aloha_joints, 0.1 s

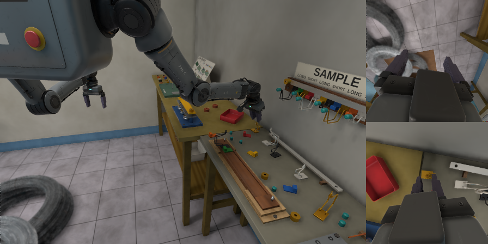R joints 29 20 40 52 10 -60 -8, 523 -705 912, 30 -32 -90, -73 -68 0, 26. L joints 14 -4 7 90 -23 -104 17, 505 238 936, 0 0 -100, 0 -100 0, 94. Torso joints 572. Base. Camera -493 -440 1387, 88 13 -46, 15 -99 0
[0.242, -0.069, 0.126, 1.563, -0.410, -1.815, 0.293, 1.00, 0.501, 0.356, 0.698, 0.908, 0.182, -1.044, -0.144, 0.28, 0.572, 0.000, 0.000, 0.000]

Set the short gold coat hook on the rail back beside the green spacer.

[0.242, -0.069, 0.126, 1.563, -0.410, -1.815, 0.293, 1.00, 0.506, 0.360, 0.698, 0.892, 0.181, -1.035, -0.142, 0.28, 0.572, 0.000, 0.000, 0.000]
